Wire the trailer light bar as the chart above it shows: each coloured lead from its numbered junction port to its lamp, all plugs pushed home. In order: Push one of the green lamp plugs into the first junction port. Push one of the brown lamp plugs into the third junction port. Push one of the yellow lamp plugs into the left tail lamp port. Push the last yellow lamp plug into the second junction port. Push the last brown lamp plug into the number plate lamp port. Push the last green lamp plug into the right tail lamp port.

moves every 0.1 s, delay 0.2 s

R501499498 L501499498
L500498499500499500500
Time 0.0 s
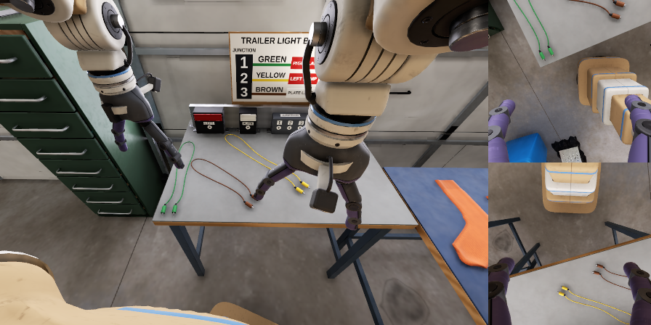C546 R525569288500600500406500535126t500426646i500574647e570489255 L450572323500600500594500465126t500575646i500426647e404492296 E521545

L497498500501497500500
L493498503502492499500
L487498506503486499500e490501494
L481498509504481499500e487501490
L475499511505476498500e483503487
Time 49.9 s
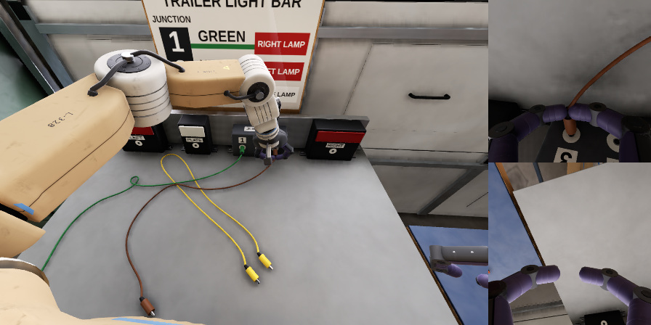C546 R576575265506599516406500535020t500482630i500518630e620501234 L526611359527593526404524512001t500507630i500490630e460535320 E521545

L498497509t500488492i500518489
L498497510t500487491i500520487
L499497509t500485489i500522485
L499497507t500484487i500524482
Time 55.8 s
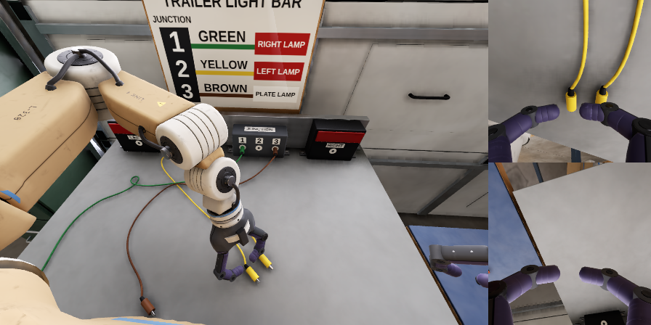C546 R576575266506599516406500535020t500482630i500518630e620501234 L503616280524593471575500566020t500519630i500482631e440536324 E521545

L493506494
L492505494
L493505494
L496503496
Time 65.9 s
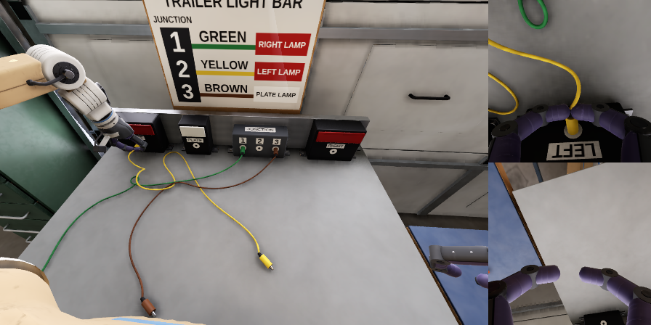C546 R576575266506599516406500535020t500482630i500518630e621501234 L410611368504597525401501512001t500510630i500493631e386535303 E521545

Lt500508501i500489501
Lt500507501i500490501
Lt500503500i500496500
Li500499500
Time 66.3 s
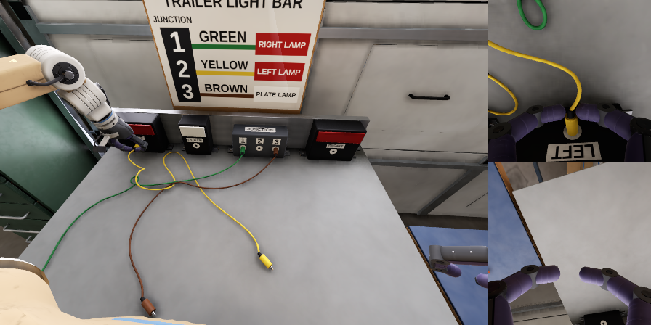C546 R576575266506599516406500535020t500482630i500518630e621501234 L410611368504597525401501512017t500518630i500484630e386535303 E521545

Lt500499500
L501495498
L501491496
L502484493
L504478490500502500500
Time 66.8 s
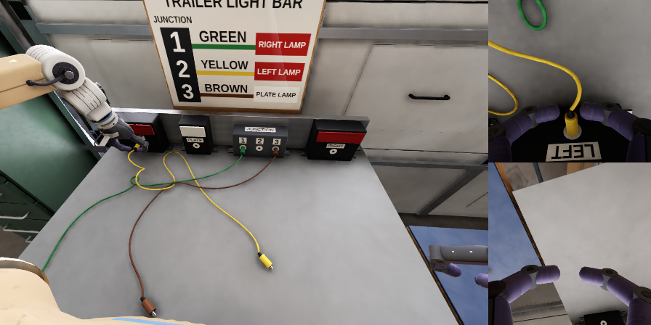C546 R576575266506599516406500535020t500482630i500518630e621501234 L410610368504597525401501512020t500519630i500482630e385535302 E521545

L512473486501507500500e497488495
L521471482501512500500e498484495
L533474479501517500500e502481498
L542480477500522500500e505479500
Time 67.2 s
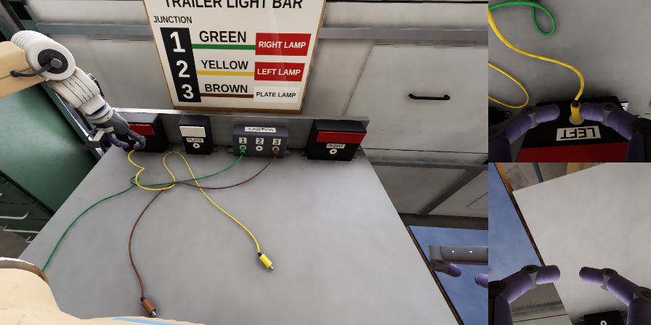C546 R576575266506599516406500535020t500482630i500518630e621501234 L413602364506596526402501518020t500518630i500482630e383531299 E521545

L550487476500527500500e508482504
L554494475501529499500e509488506
L557500474501530499500
L557502473501531499500
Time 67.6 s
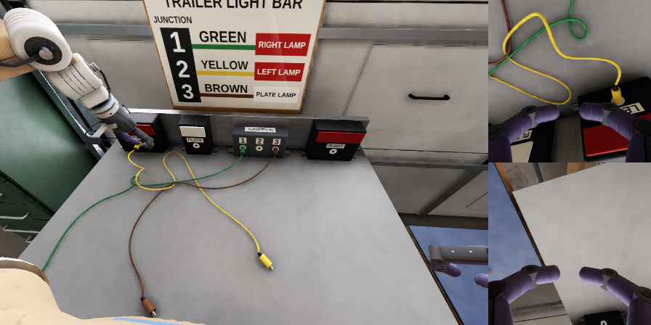C546 R576575266506599516406500535020t500482630i500518630e620501234 L431595355513596525412500548020t500518630i500482630e385524300 E521545

L558503471500532498500
L558503470500532498500
L558503469500532498500
L558503468500532498500
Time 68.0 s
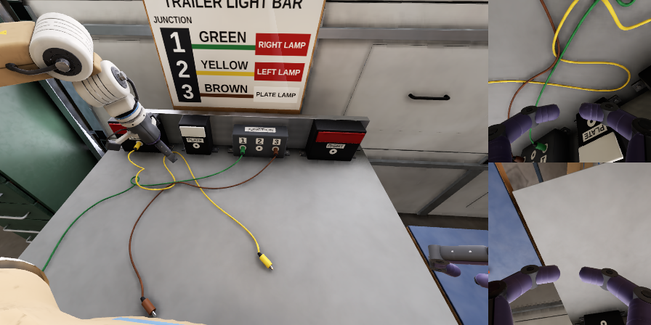C546 R576575266506599516406500535020t500482630i500518630e620501234 L454596344524595518440500580020t500518630i500482630e393522306 E521545

L556503466500531497500
L555503463500531497500
L553503460500531497500e539495516
L551503456500531497500
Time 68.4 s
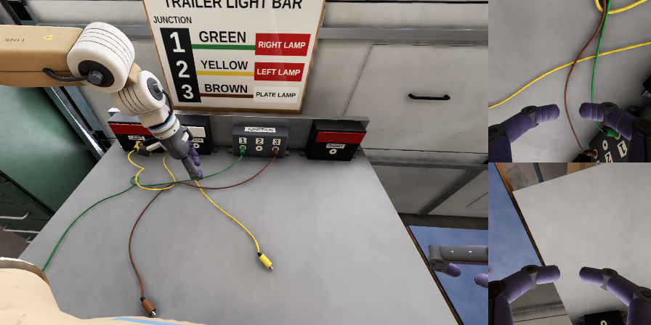C546 R576575266506599516406500535020t500482630i500518630e620501234 L477598331531595506480500598020t500518630i500482630e406520314 E521545

L548503449500531497500
L546503443499531498500
L543505439499532498500
L537508441499531498500e552501504
